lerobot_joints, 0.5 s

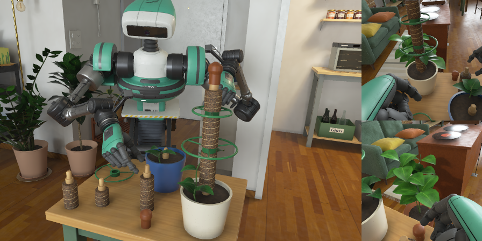R joints 61 27 -46 94 41 -57 68, 652 0 150, 8 65 -75, 99 -12 0, 36, tips 15 12 124, 15 83 126, 6 43 74, -10 40 66, -22 39 60. L joints 27 49 17 139 69 -94 54, 444 224 277, 7 -49 -87, -99 -12 -1, 49, tips 15 -3 124, 15 -91 125, 6 -44 74, -10 -40 66, -21 -39 60. Torso joints 156. Base. Camera 1390 81 516, -95 5 -30, 4 100 4
{"right_j1.pos": 61.4, "right_j2.pos": 26.6, "right_j3.pos": -45.7, "right_j4.pos": 93.6, "right_j5.pos": 41.4, "right_j6.pos": -57.5, "right_j7.pos": 67.7, "right_grip.pos": 37, "right_thumb_x.pos": 14.5, "right_thumb_y.pos": 12.2, "right_thumb_z.pos": 124.5, "right_index_x.pos": 14.9, "right_index_y.pos": 82.6, "right_index_z.pos": 125.7, "right_middle_x.pos": 6.0, "right_middle_y.pos": 43.5, "right_middle_z.pos": 74.2, "right_ring_x.pos": -9.8, "right_ring_y.pos": 40.3, "right_ring_z.pos": 65.8, "right_little_x.pos": -21.7, "right_little_y.pos": 39.2, "right_little_z.pos": 59.8, "left_j1.pos": 27.2, "left_j2.pos": 49.4, "left_j3.pos": 16.7, "left_j4.pos": 138.8, "left_j5.pos": 69.2, "left_j6.pos": -94.1, "left_j7.pos": 54.2, "left_grip.pos": 52, "left_thumb_x.pos": 15.1, "left_thumb_y.pos": -2.8, "left_thumb_z.pos": 124.1, "left_index_x.pos": 14.8, "left_index_y.pos": -90.9, "left_index_z.pos": 125.3, "left_middle_x.pos": 6.1, "left_middle_y.pos": -43.7, "left_middle_z.pos": 74.2, "left_ring_x.pos": -9.7, "left_ring_y.pos": -40.5, "left_ring_z.pos": 65.9, "left_little_x.pos": -21.2, "left_little_y.pos": -39.3, "left_little_z.pos": 59.8, "t1.pos": 155.7, "forward.pos": 0.0, "left.pos": 0.0, "turn_left.pos": 0.0}

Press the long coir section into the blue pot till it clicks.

{"right_j1.pos": 61.0, "right_j2.pos": 23.6, "right_j3.pos": -48.2, "right_j4.pos": 90.5, "right_j5.pos": 37.9, "right_j6.pos": -54.8, "right_j7.pos": 69.3, "right_grip.pos": 27, "right_thumb_x.pos": 15.4, "right_thumb_y.pos": 18.7, "right_thumb_z.pos": 124.5, "right_index_x.pos": 14.9, "right_index_y.pos": 74.1, "right_index_z.pos": 125.7, "right_middle_x.pos": 6.0, "right_middle_y.pos": 43.5, "right_middle_z.pos": 74.3, "right_ring_x.pos": -10.6, "right_ring_y.pos": 39.9, "right_ring_z.pos": 65.9, "right_little_x.pos": -21.5, "right_little_y.pos": 39.3, "right_little_z.pos": 59.9, "left_j1.pos": 27.4, "left_j2.pos": 49.5, "left_j3.pos": 16.7, "left_j4.pos": 138.8, "left_j5.pos": 69.3, "left_j6.pos": -94.2, "left_j7.pos": 54.4, "left_grip.pos": 51, "left_thumb_x.pos": 15.1, "left_thumb_y.pos": -2.9, "left_thumb_z.pos": 124.1, "left_index_x.pos": 15.2, "left_index_y.pos": -91.3, "left_index_z.pos": 125.3, "left_middle_x.pos": 6.1, "left_middle_y.pos": -43.7, "left_middle_z.pos": 74.3, "left_ring_x.pos": -9.7, "left_ring_y.pos": -40.5, "left_ring_z.pos": 65.9, "left_little_x.pos": -21.0, "left_little_y.pos": -39.3, "left_little_z.pos": 59.9, "t1.pos": 155.0, "forward.pos": 0.0, "left.pos": 0.2, "turn_left.pos": 0.0}
